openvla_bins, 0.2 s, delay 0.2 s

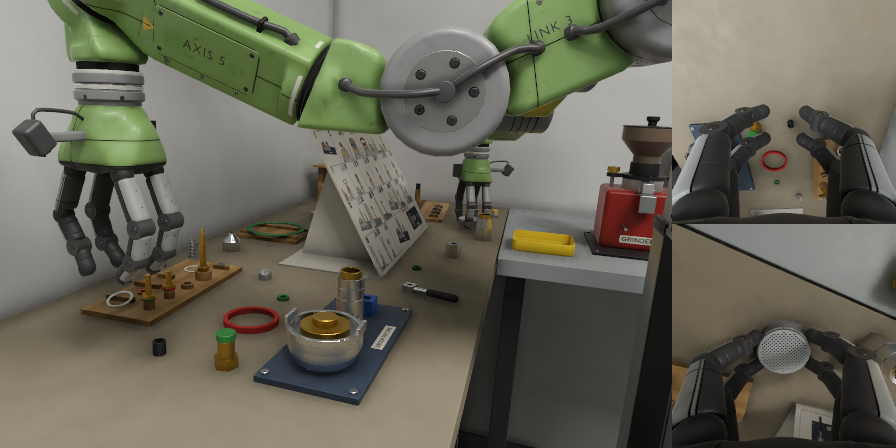R 330 -11 1282, -3 97 22, 4 22 -97, 46, tips 19 -31 147, 18 31 146, -18 31 146, -18 -32 146. L -210 36 511, -3 97 22, -90 -12 42, 32, tips 18 24 146, 18 -24 147, -18 -24 146, -18 24 147. Base. Camera 287, 3 -97 -22

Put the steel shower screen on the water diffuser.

128 122 126 128 128 128 63 128 128 128 128 128 128 128 128 128 128 128 128 128 128 128 128 128 128 64 128 128 128 128 128 128 128 128 128 128 128 128 128 128 128
